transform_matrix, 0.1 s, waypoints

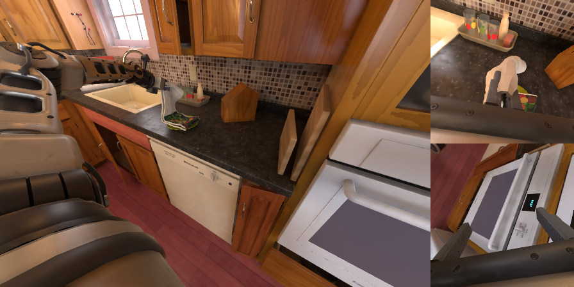R 341 -515 1230, 34 62 -71, 42 57 70, 110. L 529 711 1119, 82 31 -48, 33 -94 -5, 5. Head 39 36. Camera 108 55 1320, 63 51 -59, 63 -78 0
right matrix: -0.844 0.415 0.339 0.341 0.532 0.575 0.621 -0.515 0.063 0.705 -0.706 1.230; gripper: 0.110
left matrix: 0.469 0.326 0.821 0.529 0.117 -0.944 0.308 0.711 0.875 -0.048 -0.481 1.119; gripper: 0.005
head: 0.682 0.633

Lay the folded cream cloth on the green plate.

right matrix: -0.844 0.415 0.339 0.342 0.532 0.575 0.621 -0.515 0.063 0.705 -0.706 1.230
left matrix: 0.507 0.229 0.831 0.533 0.030 -0.968 0.249 0.678 0.861 -0.102 -0.498 1.097; gripper: 0.004
head: 0.680 0.632
